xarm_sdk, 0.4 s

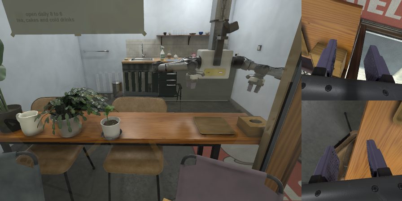R 375 -289 224, 0 0 -100, 92 39 0, 48. L 421 199 204, 9 -20 -98, 0 98 -20, 48. Base. Camera 1614 -583 601, -92 -3 -38, -3 100 -1
right.set_servo_cartesian([374.6, -289.2, 224.5, 179.9, -0.1, 113.2])
right.set_gripper_position(434)
left.set_servo_cartesian([421.4, 198.9, 203.8, -168.2, 4.9, -179.2])
left.set_gripper_position(433)
base.move(0.0, 0.0, 0.0)

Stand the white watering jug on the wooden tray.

right.set_servo_cartesian([374.7, -289.7, 224.3, 179.9, -0.1, 113.2])
left.set_servo_cartesian([421.5, 198.1, 203.7, -168.1, 4.9, -179.2])
base.move(0.0, -22.2, 0.2)
